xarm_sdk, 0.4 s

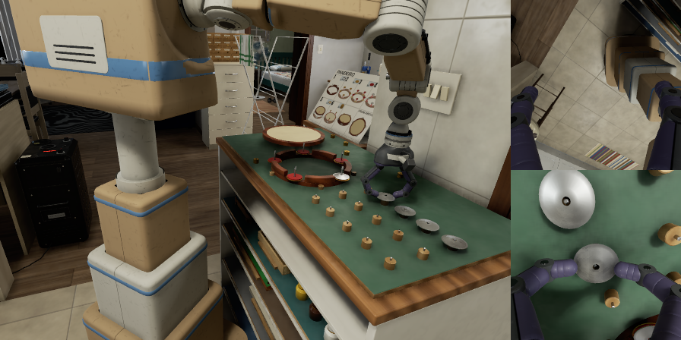R 264 -603 911, 0 0 -100, -45 89 0, 36, tips 0 -27 130, 0 26 130. L 293 339 1244, 0 0 -100, 0 -100 0, 126, tips 0 75 146, 0 -74 147. Base. Camera -533 -633 1290, 81 43 -40, 47 -88 3
right.set_servo_cartesian([263.7, -602.7, 910.7, -179.7, -0.1, -153.0])
right.set_gripper_position(245)
right.move_thumb(0.0, -26.8, 130.1)
right.move_index(0.0, 26.1, 129.8)
left.set_servo_cartesian([293.3, 339.2, 1243.9, -180.0, 0.1, 0.1])
left.set_gripper_position(850)
left.move_thumb(0.0, 74.5, 146.0)
left.move_index(0.0, -74.1, 146.6)
base.move(0.0, 0.0, 0.0)

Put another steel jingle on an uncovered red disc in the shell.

right.set_servo_cartesian([293.4, -577.7, 953.9, -179.8, -0.2, -150.0])
right.set_gripper_position(145)
right.move_thumb(0.0, -24.9, 129.6)
right.move_index(0.0, 22.3, 128.7)
left.set_servo_cartesian([292.3, 339.6, 1244.1, -180.0, 0.1, 0.1])
